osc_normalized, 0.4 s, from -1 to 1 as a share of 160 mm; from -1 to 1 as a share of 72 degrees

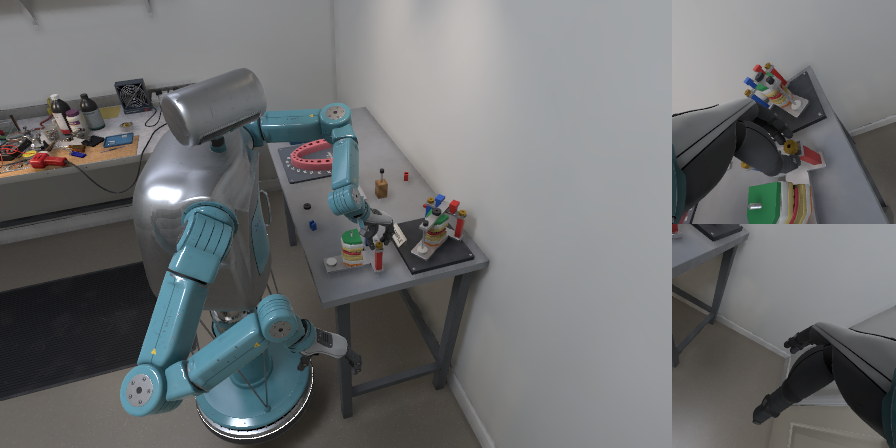R 318 -395 112, -9 0 -100, 100 0 -9, 96, tips 15 -12 123, 21 106 124, 4 106 125. L 479 -13 118, 0 0 -100, -85 -53 0, 27, tips 15 -26 124, 23 -68 126, 6 -68 125. Base. Camera 343 -911 963, 1 76 -65, 100 -5 -4

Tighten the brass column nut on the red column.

[0.000, 0.000, 0.000, 0.000, 0.000, 0.000, -1.00, 0.000, 0.000, 0.000, 0.000, 0.000, 0.000, 0.000, 0.000, 0.000, 0.003, 0.003, -0.005, -0.001, -0.001, 0.002, 0.64, 0.006, -0.031, 0.000, 0.000, 0.039, 0.000, 0.000, 0.028, 0.000, 0.000, 0.000, 0.000]
